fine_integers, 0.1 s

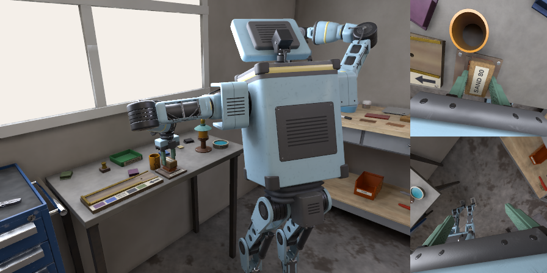R 397 -313 416, 0 0 -100, 0 -100 0, 110. L 233 474 53, 0 0 -100, 50 -87 0, 44. Base. Camera -919 588 584, 91 -24 -34, -26 -97 -3
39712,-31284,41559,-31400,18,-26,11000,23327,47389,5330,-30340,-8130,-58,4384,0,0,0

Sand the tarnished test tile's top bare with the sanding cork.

39760,-31186,41572,-31407,17,-19,11000,22439,46924,4830,-30348,-8132,-17,3155,9,2,-1
